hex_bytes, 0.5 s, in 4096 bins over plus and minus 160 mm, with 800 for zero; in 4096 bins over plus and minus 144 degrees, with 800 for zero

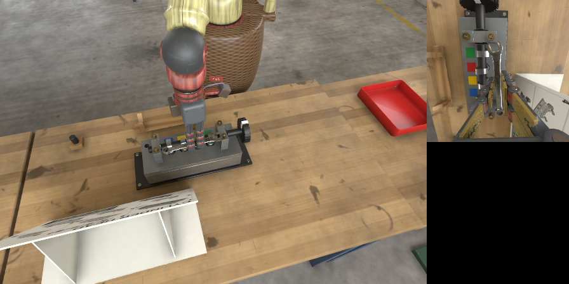R -56 544 393, -1 100 0, 30 0 -95, 13. Base. Camera 705, -1 82 58, 100 1 0

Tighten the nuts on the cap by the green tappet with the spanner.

8317F48768038017F7FFF800800800
